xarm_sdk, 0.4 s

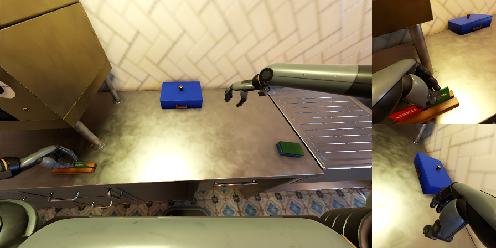R 607 -242 1042, 2 3 -100, 67 74 4, 41, tips 17 18 123, 26 75 124, 6 75 125, -15 75 121. L 317 458 978, 1 -42 -91, -100 -1 0, 0, tips 17 -39 123, 24 -54 124, 6 -53 125, -13 -41 58. Base. Head 0 52. Camera 126 -1 1466, 62 0 -78, 0 -100 0
right.set_servo_cartesian([607.3, -241.7, 1041.9, 177.7, -0.2, 137.9])
right.set_gripper_position(359)
right.move_thumb(16.9, 18.0, 123.3)
right.move_index(26.1, 75.1, 124.4)
right.move_middle(5.6, 75.0, 124.7)
right.move_ring(-15.1, 75.2, 121.1)
left.set_servo_cartesian([317.5, 458.5, 977.8, -179.8, -24.7, -89.7])
left.set_gripper_position(0)
left.move_thumb(16.8, -39.2, 123.1)
left.move_index(24.1, -54.2, 123.9)
left.move_middle(5.6, -53.1, 124.9)
left.move_ring(-13.4, -41.4, 57.8)
base.move(0.0, 0.0, 0.0)
head.move(-0.1, 51.5)

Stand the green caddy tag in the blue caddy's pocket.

right.set_servo_cartesian([607.6, -241.4, 1041.8, 177.7, -0.2, 137.9])
right.set_gripper_position(363)
right.move_thumb(16.8, 17.0, 123.6)
right.move_index(26.3, 75.6, 124.5)
right.move_middle(5.6, 75.1, 124.7)
right.move_ring(-15.2, 75.2, 121.1)
left.set_servo_cartesian([321.3, 435.2, 1012.0, -179.7, -24.7, -89.6])
left.set_gripper_position(2)
left.move_thumb(18.7, -53.4, 118.1)
left.move_index(24.1, -48.3, 121.6)
left.move_middle(5.6, -45.2, 120.8)
left.move_ring(-13.4, -42.2, 56.2)
